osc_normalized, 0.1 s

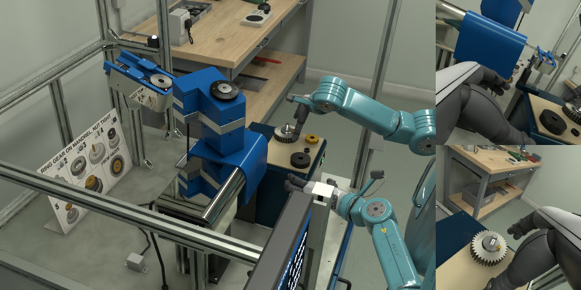R 527 -153 304, 30 8 -95, 40 -92 5, 96, tips 15 -11 123, 20 101 126, 4 100 125. L 395 14 277, 59 -71 -37, -79 -60 -11, 87, tips 15 4 125, 21 -98 125, 4 -98 125. Base. Camera 46 883 1030, 48 -66 -58, -81 -59 0

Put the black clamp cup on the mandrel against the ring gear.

[0.000, 0.000, 0.000, 0.000, 0.000, 0.000, -1.00, 0.000, 0.000, 0.000, 0.000, 0.000, 0.000, -0.001, -0.018, 0.002, 0.000, 0.000, 0.000, 0.000, 0.000, 0.000, -0.80, 0.000, 0.000, 0.000, 0.000, 0.000, 0.000, 0.000, 0.000, 0.000, 0.000, 0.000, 0.000]
